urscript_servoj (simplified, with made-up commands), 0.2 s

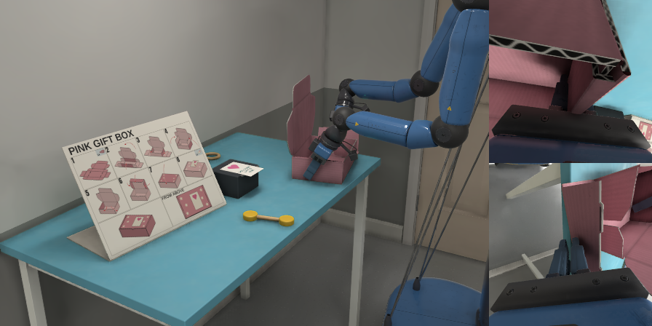R joints 23 15 70 39 -99 -21, 495 -241 31, 3 66 -75, -2 75 66, 9. L joints -17 -2 95 -8 -66 18, 510 114 23, 48 0 -88, 0 100 0, 13. Torso joints 717. Base. Camera 95 1749 697, 34 -87 -35, -93 -36 -2
right: servoj([0.3954, 0.2701, 1.2149, 0.6833, -1.7355, -0.3728])
right: rq_move(230)
left: servoj([-0.2955, -0.0407, 1.6668, -0.1470, -1.1505, 0.3214])
left: rq_move(219)
set_torso([0.717])
set_base([0.000, 0.000, 0.0000])

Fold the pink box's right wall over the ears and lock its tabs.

right: servoj([0.4322, 0.3238, 1.0356, 0.8061, -1.7241, -0.4572])
right: rq_move(193)
left: servoj([-0.2867, -0.0491, 1.6247, -0.1425, -1.0733, 0.3157])
left: rq_move(230)
set_torso([0.716])
